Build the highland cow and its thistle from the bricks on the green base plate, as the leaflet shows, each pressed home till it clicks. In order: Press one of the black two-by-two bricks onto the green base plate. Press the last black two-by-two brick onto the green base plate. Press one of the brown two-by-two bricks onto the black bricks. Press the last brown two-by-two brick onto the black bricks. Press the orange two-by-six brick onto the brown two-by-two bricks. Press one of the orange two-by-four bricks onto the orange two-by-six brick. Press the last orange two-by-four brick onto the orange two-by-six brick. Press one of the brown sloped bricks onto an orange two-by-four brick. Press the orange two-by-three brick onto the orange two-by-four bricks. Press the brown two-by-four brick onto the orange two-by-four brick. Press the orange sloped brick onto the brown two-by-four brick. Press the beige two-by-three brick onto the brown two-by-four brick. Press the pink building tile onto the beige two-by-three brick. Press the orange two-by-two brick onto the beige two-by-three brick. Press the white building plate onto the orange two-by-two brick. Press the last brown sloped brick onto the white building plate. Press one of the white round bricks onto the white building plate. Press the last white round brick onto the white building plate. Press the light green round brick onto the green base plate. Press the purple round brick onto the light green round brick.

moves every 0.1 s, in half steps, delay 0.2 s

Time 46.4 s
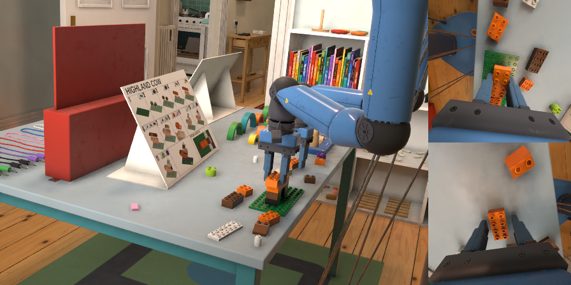C516 R570630629500600500579500438052e630558578 L545614547500600500409500542031e582557476

R499500501500500500460 L501502499500500500518
R499500501500500500460 L501500499
hold
R501498499500500500460
R501498499500500500468
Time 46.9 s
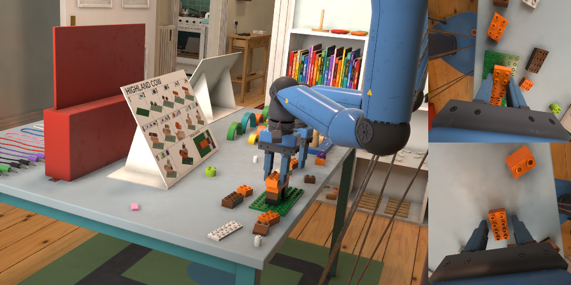C516 R570630629500600500579500438046e630558578 L545614547500600500409500542031e582558476

hold
hold
hold
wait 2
R500484500 L500482500
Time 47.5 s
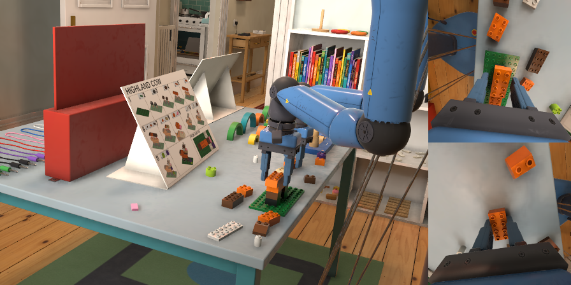C516 R570630629500600500579500438031e630558577 L545614547500600500409500542049e582557476

R499464496 L497466494500500500503
R492446473500496500500 L492452473
R483434445500492500500 L483450442499498499500
R478440415500490500500 L472472412500496500500
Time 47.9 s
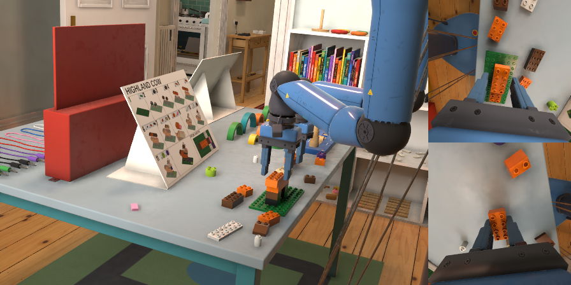C516 R570624628500600500579500438031e630558577 L544609546500600500409500542049e582557476

R473452395500490500500 L466500391500494500500
R469460385499490501500 L468524384500494500500
R468464384497490500500 L468540389499496501500
R468466384497490500500 L474558411499496501500
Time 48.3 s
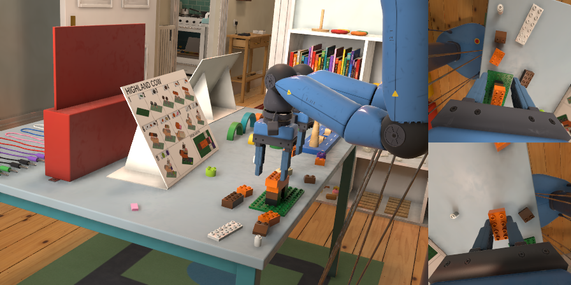C516 R565612609500600501583501444031e636557575 L538605526501600501408500539052e591556469

R467468385497490500500 L481570437499496501500
R465472383497488500500 L488564465
R467480382497488500500 L496546487499498501500
R470504395497490500500 L500524497
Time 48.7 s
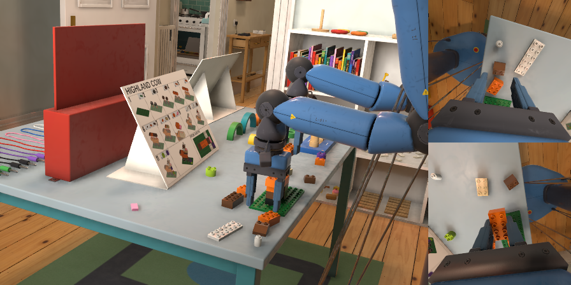C516 R558605584500600501587501451031e637557578 L533617509501600501407500536052e602553470

R478528415497492500500
R487538450
R494538481499498501500
R499524499
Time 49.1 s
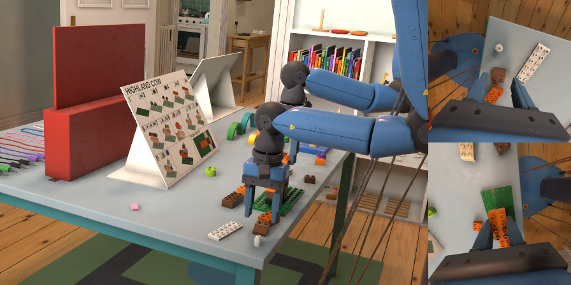C516 R552607563500600501590500457031e630558580 L533622508500600500407500536052e603553470

R501508501500498500500
hold
hold
R497504497 L501518499
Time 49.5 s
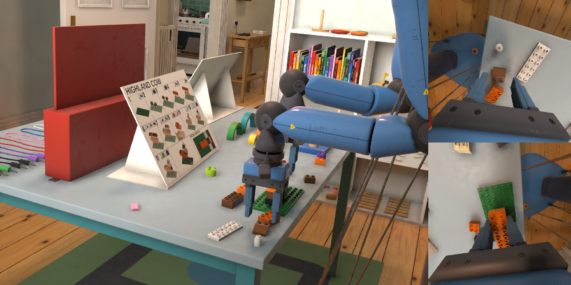C516 R552611563500600500591500458031e630558580 L533622508500600500407500536052e603553470

R496508496 L501534499
R497508497 L501534499
R499506499 L503526500500502500500
R499506499 L503514500
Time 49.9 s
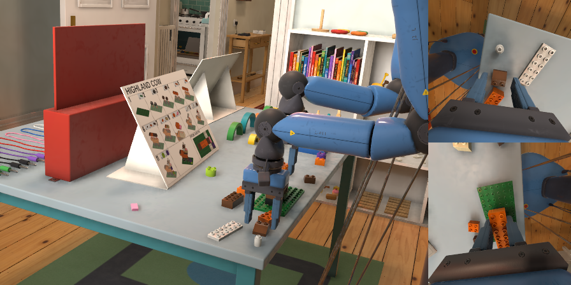C516 R551612562500600500591500458031e629558580 L533627508500600500407500536052e603554470

R500508500 L501504499
R500512500
R500518500
R500520500
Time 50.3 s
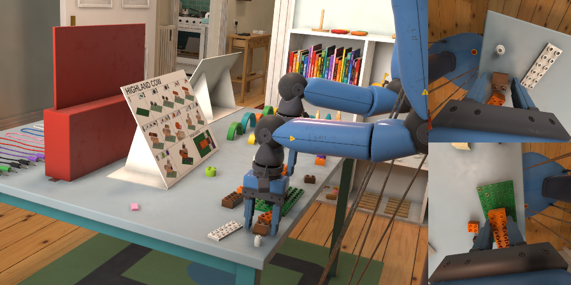C516 R551613562500600500591500458031e629558580 L534629508500600500407500537052e602554470

hold
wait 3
L496500501
hold
hold
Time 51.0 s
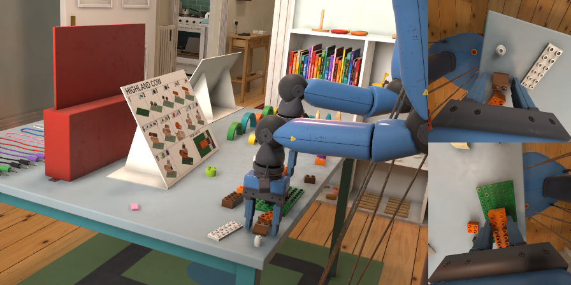C516 R551614562500600500591500458031e629558580 L534629508500600500407500536052e602554470

hold
R500506500500500500508 L497500500500500500460
R500500500500500500518 L497500500500500500460
L499498501500500500460
hold
L501500499500500500460
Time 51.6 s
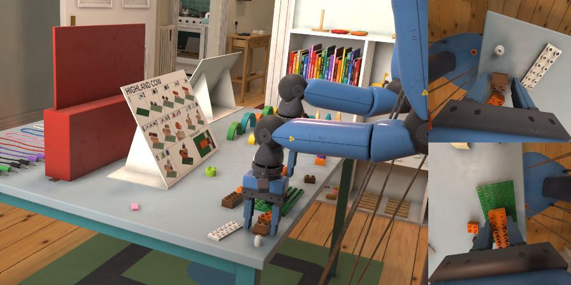C516 R551614562500600500591500458036e629558580 L533629508500600500407500536052e602554471

L501500499500500500469
hold
hold
hold
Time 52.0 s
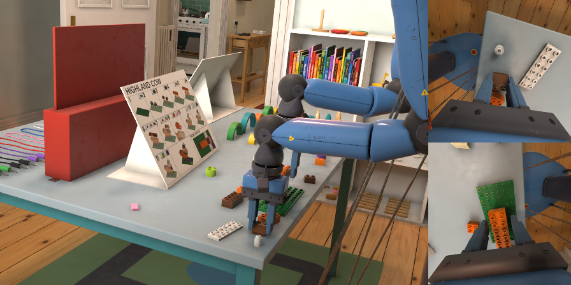C516 R551614562500600500591500458049e629558580 L533629508500600500407500536030e602554471

hold
hold
hold
hold
L501500501
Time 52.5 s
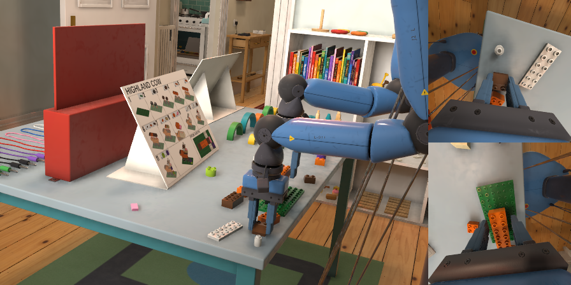C516 R551614562500600500591500458049e629558580 L533629508500600500407500536030e602554471

hold
hold
L501500499
hold
R500496500 L500498500
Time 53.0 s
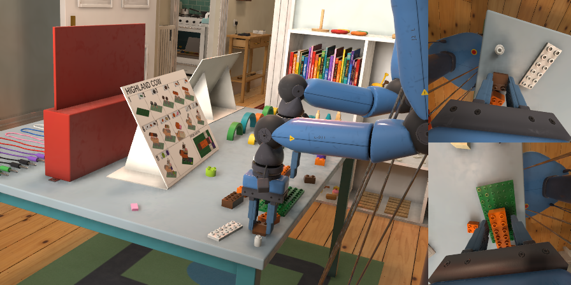C516 R551614562500600500591500458049e629558580 L533629508500600500407500536030e602554470

R500480500 L500484500
R503462506500500500503 L500466503
R517448531500498500500 L505442520
R536446561 L510424542500502500500
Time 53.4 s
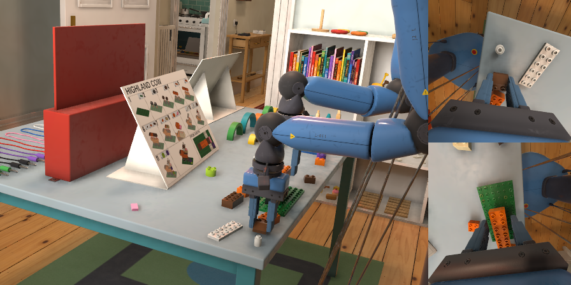C516 R551611562500600500591501458049e629558580 L534627508500600500407500536030e603554470

R552466591500496500500 L519418566499504499500
R559490608500494500500 L524422586499504499500
R563506615501494499500 L524428599501504499500
R563512618501496499500 L526438603501504499500
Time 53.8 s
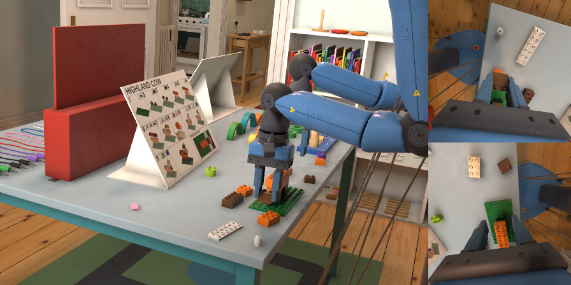C516 R560602577499600500592500461052e637557580 L537611518500600500408500538030e599554467

R564512617501496499500 L525470593500504497500
R563512615503496500500 L520502579500504497500
R563512615503496500500 L513524547
R564514617504494499500 L505530517
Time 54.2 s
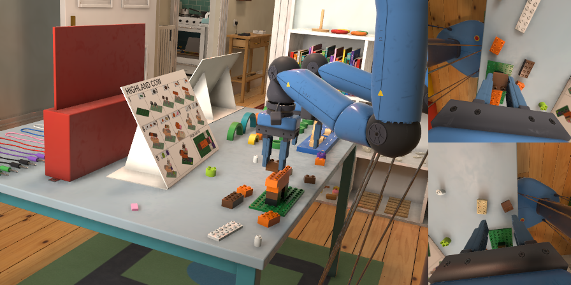C516 R573604602500600499593500464052e646556572 L542601539500600499409500541030e586557473

R563518615504494499500 L500520503
R562528611501496499500
R556548598501496499500
R544562579503496497500
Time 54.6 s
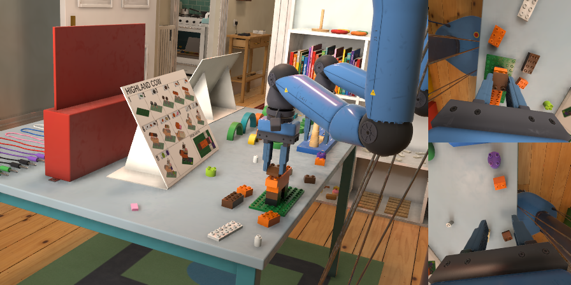C516 R587608627499600499594501467052e640556566 L543606543501600500409501541030e583557476

R524560545
R509546516 L500500500
R503526503
hold
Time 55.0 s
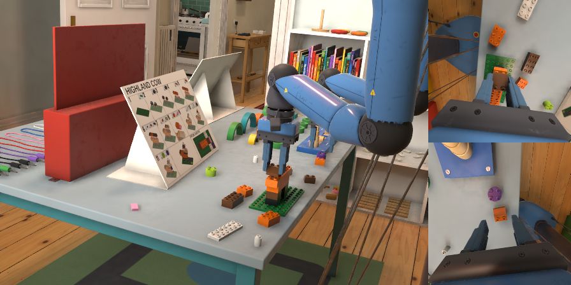C516 R594620641500600499595500469052e632557571 L543606544501600500409501541030e583557475

hold
hold
L500504500
L501508499
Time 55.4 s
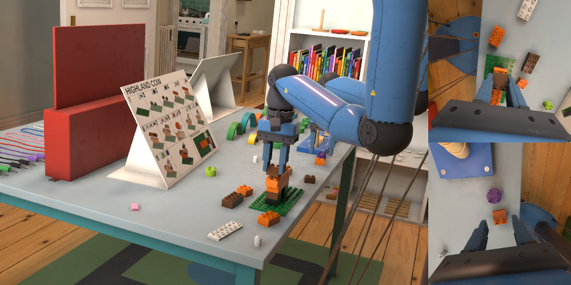C516 R595622641500600500595500469052e632557571 L543606543500600500409500541030e583557475

L501508499
L500506500
L500506500
L500508500
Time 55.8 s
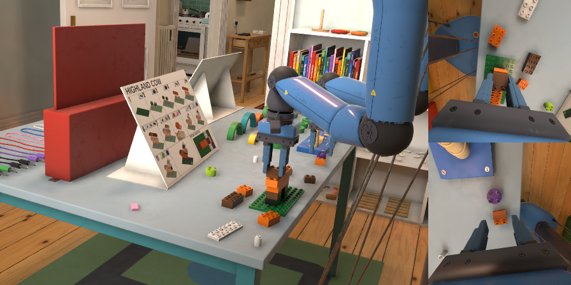C516 R595622641500600500595500469052e632557571 L543607543500600500409500541030e583557475

L500512500
L500516500
L500516500
L500512500500500500500
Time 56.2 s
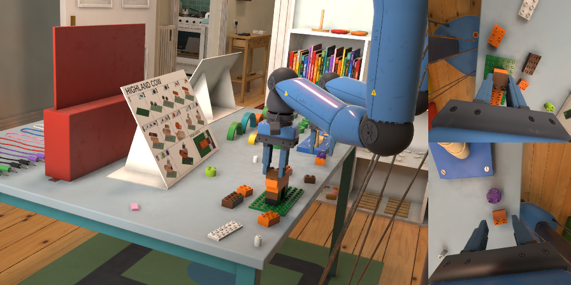C516 R595622641500600500595500469052e632557571 L543608543500600500409500542030e583557475

hold
hold
L500506500500500500508
L500500500500500500518
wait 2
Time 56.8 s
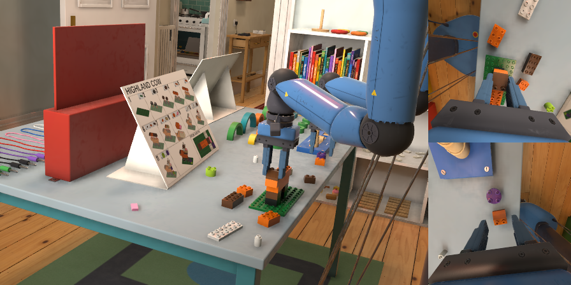C516 R595622641500600500595500469052e632557571 L543608543500600500409500542030e583557475

L501498499
L501498499
hold
hold
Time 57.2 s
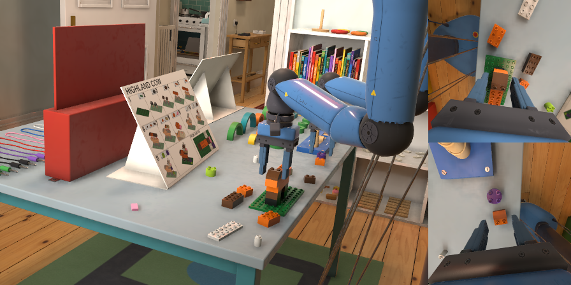C516 R595622641500600500595500469052e632557571 L543608543500600500409500542048e583557475

L500484500
L499468496500502500503
L494460473500510500500
L492466446500518500500
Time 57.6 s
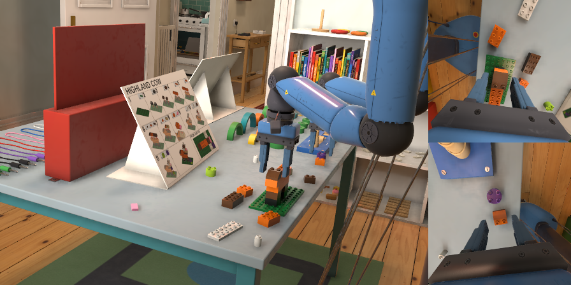C516 R595622641500600500595500469052e632557571 L543606543500600500409500542048e583557475

L487506423500524500500
L484552413500528500500
L487580428499528501500
L491588454499524501500
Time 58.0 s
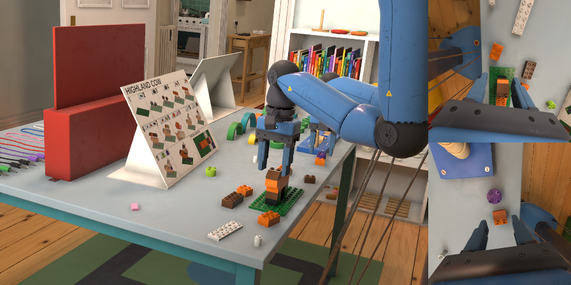C516 R595622641500600500595500469052e632557571 L540604530500600501416500555051e589556470

L496572477499516501500
L499546493499508501500
L500522500500504500500
hold
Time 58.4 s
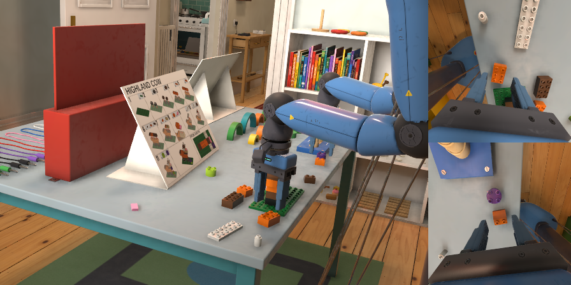C516 R595622641500600500595500469052e632557571 L539620522500600500426500567051e596554466

hold
hold
L501520499
L504536499
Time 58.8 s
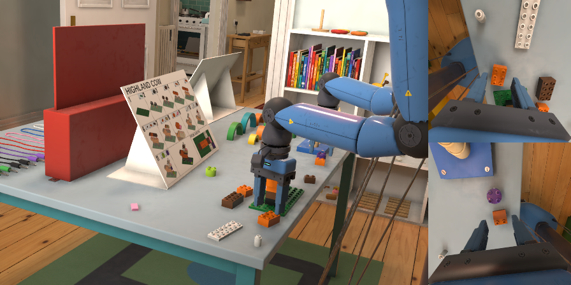C516 R595622641500600500595500469052e632557571 L539622522500600500426500568051e596555467

L504536499
L501528499
L500516500
hold
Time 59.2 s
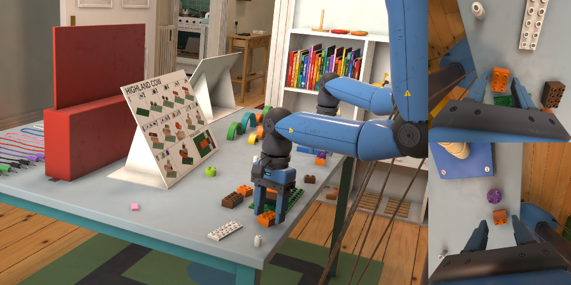C516 R595622641500600500595500469052e632557571 L540629521501600500426500568051e595555467

hold
L500498500500500500460
L501498499500500500460
L501500499500500500460
L500500500500500500460
L500500500500500500468
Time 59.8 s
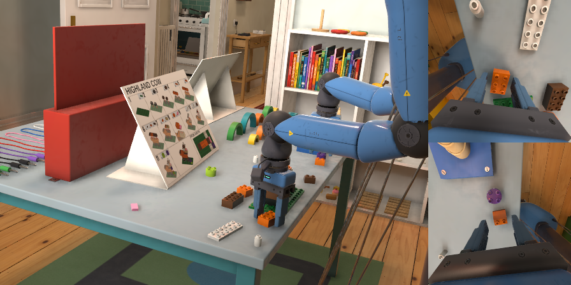C516 R595622641500600500595500469052e632557571 L540630521500600500426500568046e595555467

hold
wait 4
L500484500
L500462500500498500500
L499432501500492500500
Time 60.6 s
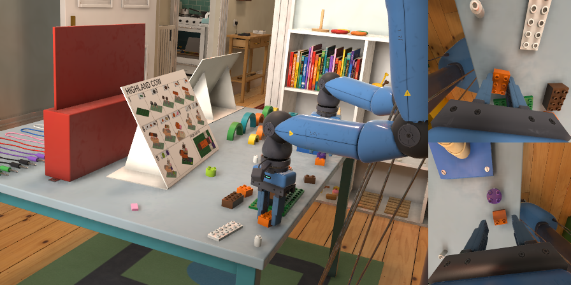C516 R595622641500600500595500469052e632557571 L540630521500600500426500568030e595555467

L500408503500488500500
L504390510500486500500
L507384523500484500500
L513396550499484499500
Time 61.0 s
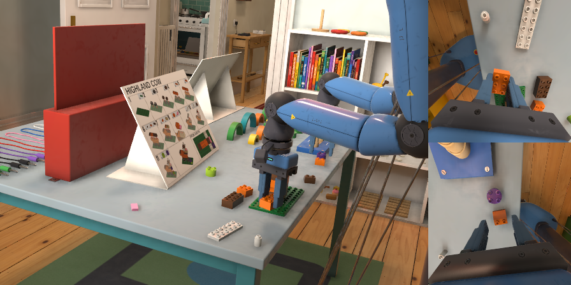C516 R595622641500600500595500469052e632557571 L539616522500600501423500564030e597554465

L518418577499484499500
L523460600499484499500
L527502610499482499500
L523540598501484499500
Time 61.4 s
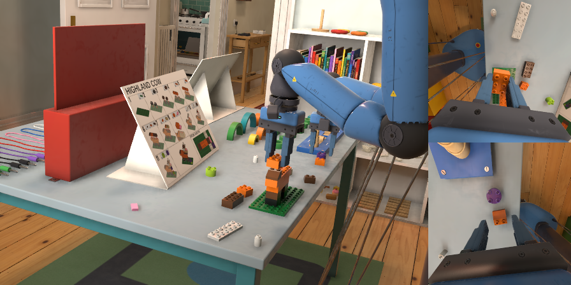C516 R595622641500600500595500469052e632557571 L542594532499600500416499554030e588556470

L517560573503486500500
L511558539501490499500
L504544513
L501524501503498500500
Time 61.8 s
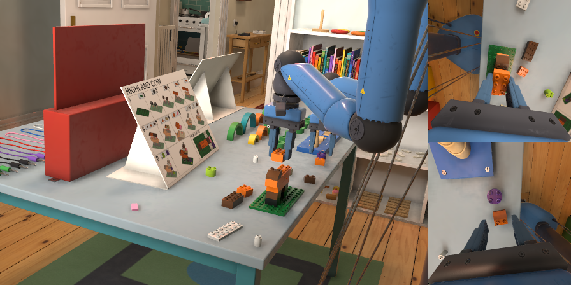C516 R595622641500600500595500469052e632557571 L547600552500600499410500544030e579558481

L500508500
hold
R500500500 L500500500
hold
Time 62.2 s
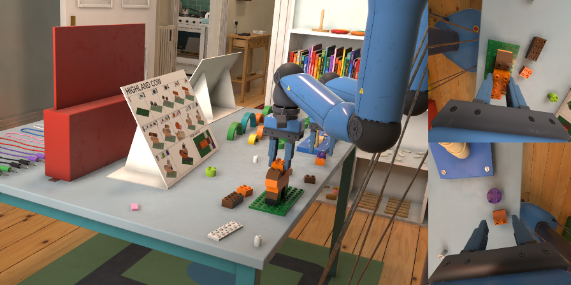C516 R595622641500600500595500469052e632557571 L547606553500600500409500541030e579558481

L499504496
L497506494
L499506496
L499506499
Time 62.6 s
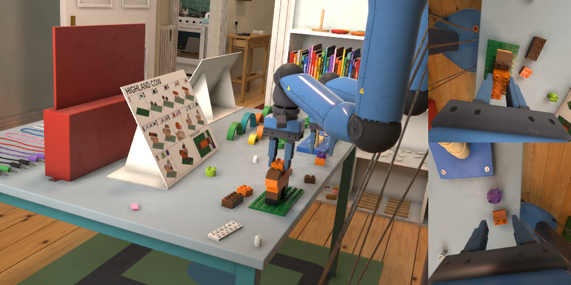C516 R595622641500600500595500469052e632557571 L547607553500600500409500542030e580558480

L499508499
L500510500
L500512500
L500518500
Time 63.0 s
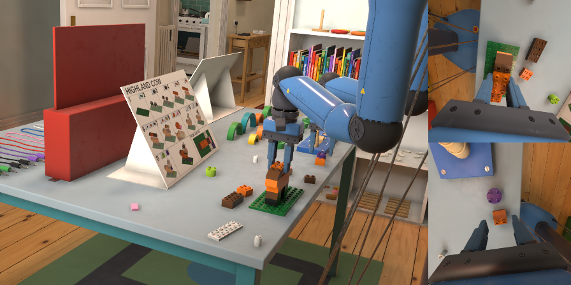C516 R595622641500600500595500469052e632557571 L547608552500600500409500542030e580558480

L500520500
hold
hold
L500508500499500499508
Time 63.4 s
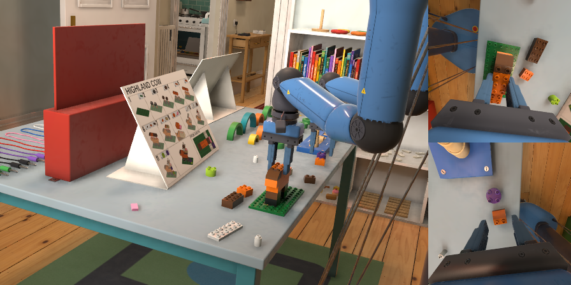C516 R595622641500600500595500469052e632557571 L547609552500600501409499541030e580558480

L500502500499500499518
L500500500
hold
hold
hold
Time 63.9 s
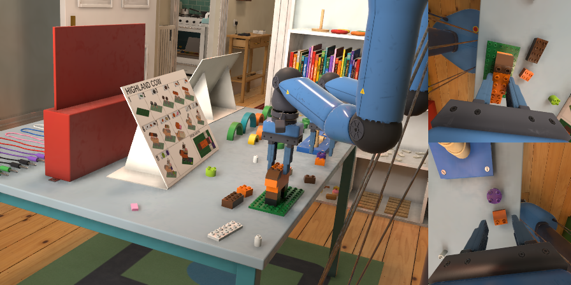C516 R595622641500600500595500469052e632557571 L547609553500600500409500542034e580558480

hold
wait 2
L500484500
L496464498500500500503
L479446495500502500500
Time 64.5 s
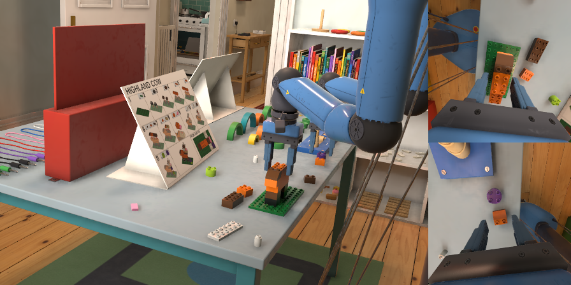C516 R595622641500600500595500469052e632557571 L547609553500600500409500541048e580558480

L454440490500504500500
L420460483500506500500
L398494479499506501500
L402540481499506501500
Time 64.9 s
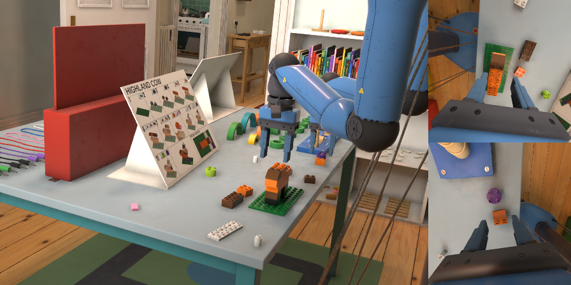C516 R595622641500600500595500469052e632557571 L542598551500600500410500543051e579558483

L420576483500508500500
L450594489500508500500
L476594494
L495574497500502503500
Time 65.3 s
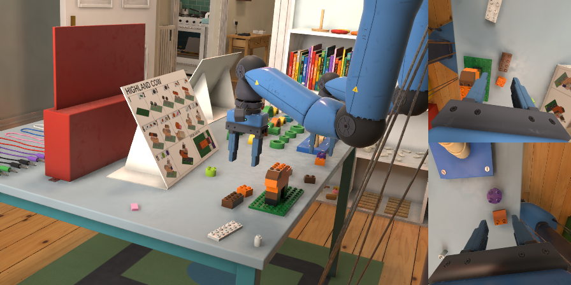C516 R594622641500600500595500469052e632557571 L522605547501600500412501547051e574558488

L500548500500502503500
L500524500
hold
L501500499
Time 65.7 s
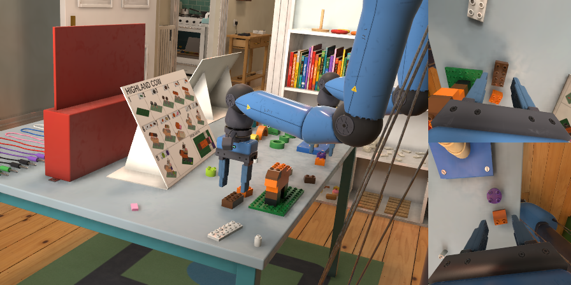C516 R595622641500600500595500469052e632557571 L518621546500600500413500550051e573558489

hold
hold
hold
L500518500
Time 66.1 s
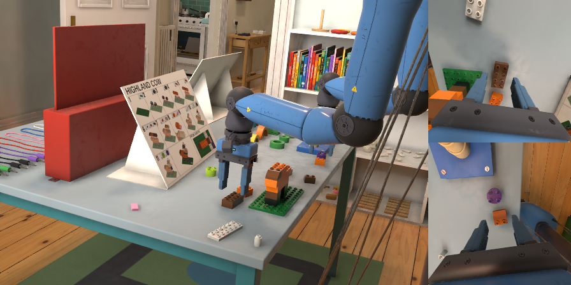C516 R595622641500600500595500469052e632557571 L518622546500600500413500550051e573558489

L500536500
L500538500
L500528500
L500514500
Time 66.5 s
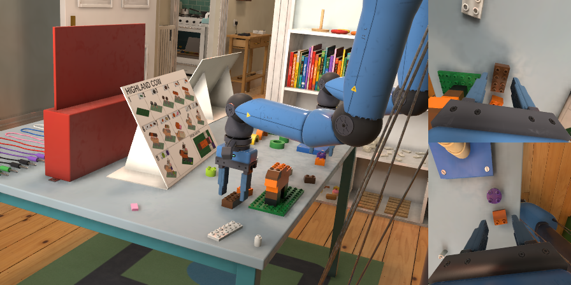C516 R595622641500600500595500469052e632557571 L519627546500600500413500550051e573558489

hold
hold
L501500499500500500460
L501500499500500500460
L500500500500500500460
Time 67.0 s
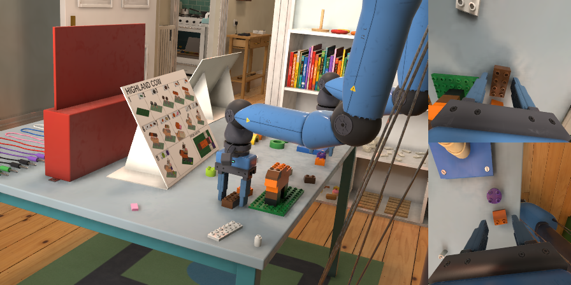C516 R595622641500600500595500469052e632557571 L519630546500600500413500550051e573557489

hold
L500498500500500500460
L500498500500500500469
hold
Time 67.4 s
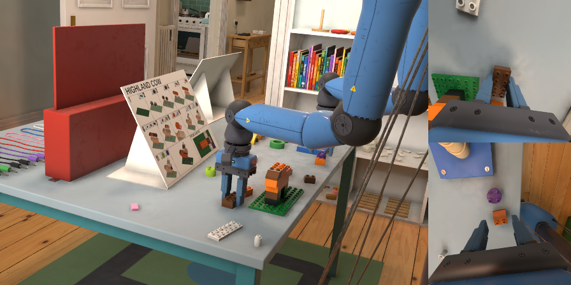C516 R595622641500600500595500469052e632557571 L519630546500600500413500550031e573557489

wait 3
L501486501
L501466501
L504440502500498500500
L511418506
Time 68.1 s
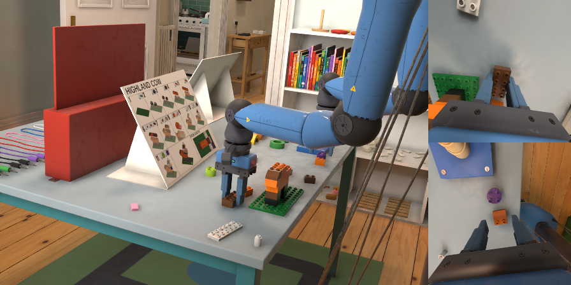C516 R595622641500600500595500469052e632557571 L519629546500600500413500550031e573557489

L527404516500496500500
L547404525499494499500
L569420538499494499500
L587440549
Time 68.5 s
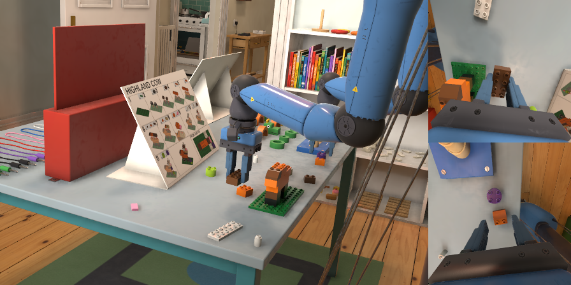C516 R595622641500600500595500469052e632557571 L521612548499600501412499548031e574558488

L598462555499496499500
L598482555500494497500
L585512547
L565538536501496499500
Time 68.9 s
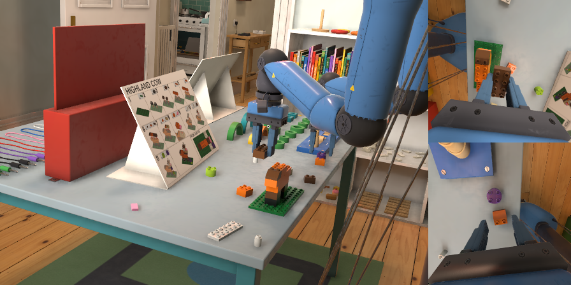C516 R595622641500600500595500469052e632557571 L539598558499600500411499545031e575558489

L537544520
L512536508
L501522501
hold
